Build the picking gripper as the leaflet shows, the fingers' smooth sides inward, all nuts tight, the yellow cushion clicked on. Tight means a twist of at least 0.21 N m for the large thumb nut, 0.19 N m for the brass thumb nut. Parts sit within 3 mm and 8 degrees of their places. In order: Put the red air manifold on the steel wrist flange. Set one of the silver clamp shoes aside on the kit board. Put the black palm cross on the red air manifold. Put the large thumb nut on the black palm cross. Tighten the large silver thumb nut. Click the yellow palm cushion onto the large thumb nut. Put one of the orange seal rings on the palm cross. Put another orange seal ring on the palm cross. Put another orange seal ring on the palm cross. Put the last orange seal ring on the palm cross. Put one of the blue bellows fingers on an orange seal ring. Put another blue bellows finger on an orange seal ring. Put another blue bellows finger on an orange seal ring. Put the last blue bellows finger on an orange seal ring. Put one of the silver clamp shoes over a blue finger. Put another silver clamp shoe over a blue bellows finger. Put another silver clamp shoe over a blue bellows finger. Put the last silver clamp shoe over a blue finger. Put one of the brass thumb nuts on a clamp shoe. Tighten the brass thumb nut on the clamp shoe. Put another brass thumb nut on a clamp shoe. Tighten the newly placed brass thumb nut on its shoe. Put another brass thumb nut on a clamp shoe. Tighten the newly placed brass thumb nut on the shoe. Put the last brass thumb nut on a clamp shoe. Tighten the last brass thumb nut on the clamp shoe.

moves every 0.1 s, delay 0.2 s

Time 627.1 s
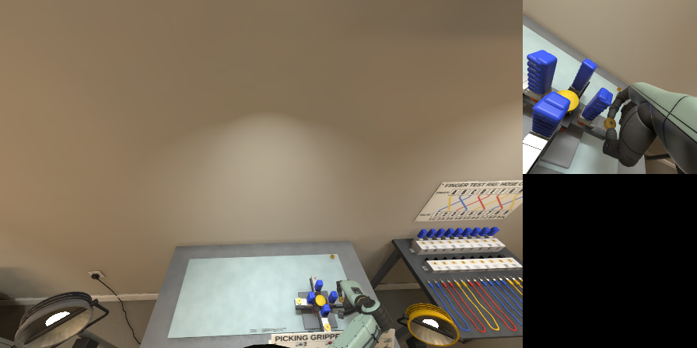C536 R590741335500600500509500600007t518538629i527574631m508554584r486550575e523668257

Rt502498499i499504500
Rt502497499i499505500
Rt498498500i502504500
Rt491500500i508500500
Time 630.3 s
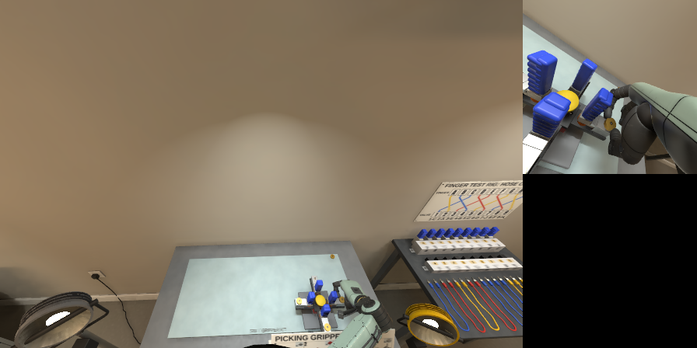C536 R590741335500600500509500600000t509542629i536569630m508554584r486550575e523668257

Rt508503498i495496497
Rt509503497i494496497
Rt509504497i493496497
Rt510505497i494495497
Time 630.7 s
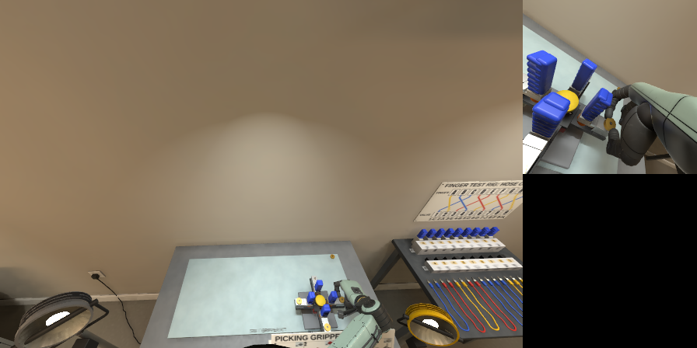C536 R590741335500600500509500600003t512540629i533571631m508554584r486550575e523668257

Rt509506497i496495497
Rt507506497
Rt503498500i498501500
Rt502497499i499504500
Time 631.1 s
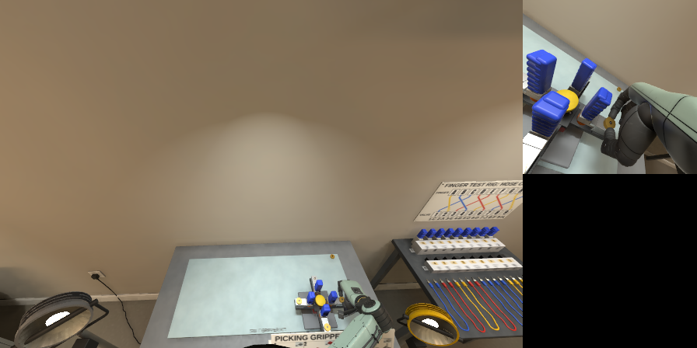C536 R590741335500600500509500600008t521537629i525574631m508554584r486550575e523668257

Rt501497499i499505500
Rt497498500i503503500
Rt490500500i509500500
Rt485503501i513496500
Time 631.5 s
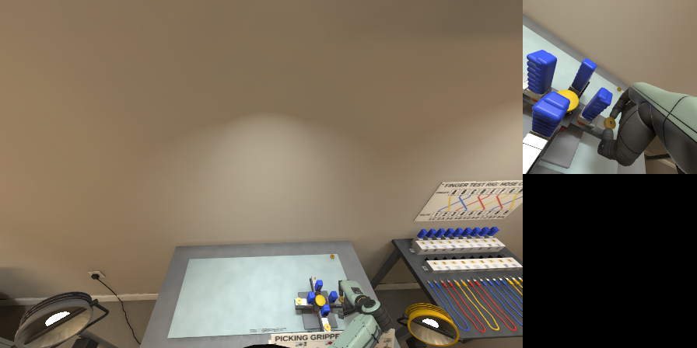C536 R590741335500600500509500600013t523534628i523578631m508554584r486550575e523668257

Rt487505500i512494500
Rt494506499i505493499
Rt502507499i499492498
Rt506509498i495491497
